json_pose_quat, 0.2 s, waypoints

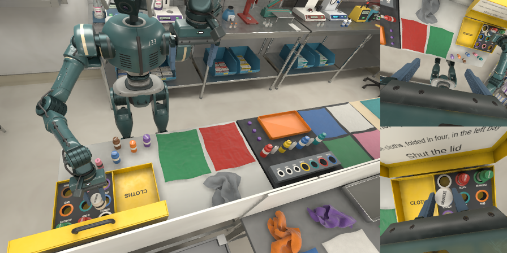R 646 -258 170, 36 3 -93, 9 -100 0, 40. L 480 115 620, 0 0 -100, 0 -100 0, 110. Base. Camera 962 -88 961, -57 28 -77, 30 95 13
{"right": {"position": [0.646, -0.258, 0.170], "rotation": [0.009, -0.982, -0.043, -0.186], "gripper": 0.040}, "left": {"position": [0.480, 0.115, 0.620], "rotation": [0.000, -1.000, -0.001, -0.001], "gripper": 0.110}, "base": [0.000, 0.000, 0.000]}

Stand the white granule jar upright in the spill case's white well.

{"right": {"position": [0.674, -0.257, 0.163], "rotation": [0.003, -0.982, 0.000, -0.190], "gripper": 0.036}, "left": {"position": [0.480, 0.115, 0.619]}}
